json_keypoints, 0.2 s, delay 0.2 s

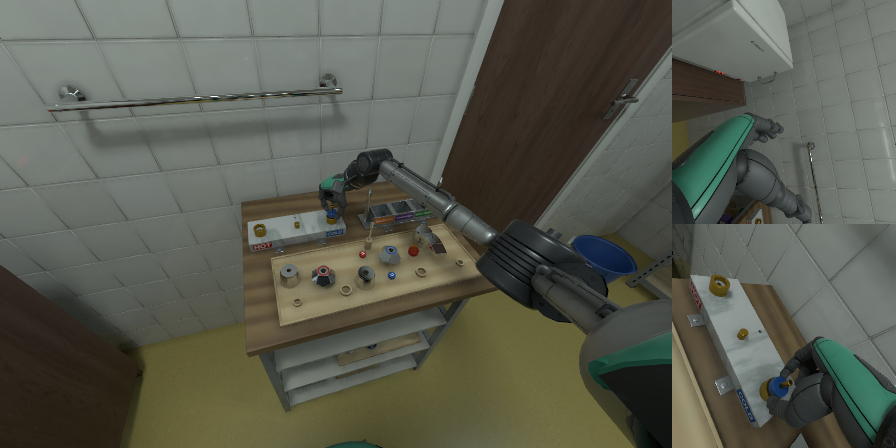R 662 -178 68, 1 0 -100, 84 55 1, 17, tips 18 25 124, 15 68 125, 7 45 70, -10 42 62, -22 41 56. L 246 471 440, 85 -50 17, -53 -75 41, 96, tips 15 12 123, 21 -106 124, 4 -106 125, -13 -107 122, -28 -104 102. Base. Head -16 38. Camera 125 -23 549, 69 -22 -69, -27 -96 3
{"right": {"points": [660.9, -178.1, 188.3, 646.6, -188.1, 68.1, 677.5, -167.9, 68.4], "thumb": [18.1, 24.8, 124.0], "index": [14.8, 68.3, 125.1], "middle": [6.8, 45.0, 69.9], "ring": [-10.0, 41.8, 61.9], "little": [-21.8, 40.6, 56.1]}, "left": {"points": [144.0, 531.2, 419.5, 215.0, 427.6, 464.1, 276.2, 514.0, 416.8], "thumb": [15.1, 12.0, 123.1], "index": [21.1, -105.6, 124.2], "middle": [4.0, -106.2, 125.3], "ring": [-12.6, -106.9, 121.5], "little": [-28.1, -104.4, 102.2]}, "base": [0.0, 0.0, 0.000], "head": [-0.278, 0.667]}

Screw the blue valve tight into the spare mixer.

{"right": {"points": [661.1, -178.0, 187.9, 650.9, -185.3, 67.8, 673.4, -170.6, 68.0], "thumb": [-0.5, 32.6, 124.1], "index": [32.4, 61.5, 125.3], "middle": [6.8, 45.0, 69.2], "ring": [-10.0, 41.8, 62.0], "little": [-21.5, 40.6, 56.2]}, "left": {"points": [144.0, 531.0, 419.6, 214.9, 427.4, 464.2, 276.1, 513.8, 416.9]}, "head": [-0.276, 0.666]}
